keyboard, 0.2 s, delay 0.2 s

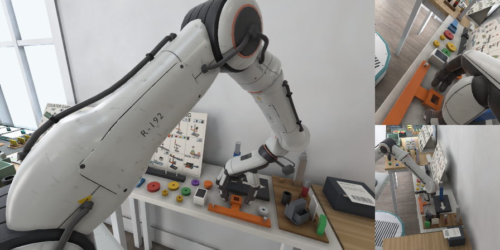R 187 451 510, 0 100 1, -94 -1 34, 53, tips 21 29 177, 34 104 178, 9 103 178, -14 57 94, -30 56 84. Camera 481, 0 31 95, 100 -1 0

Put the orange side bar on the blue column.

> f1
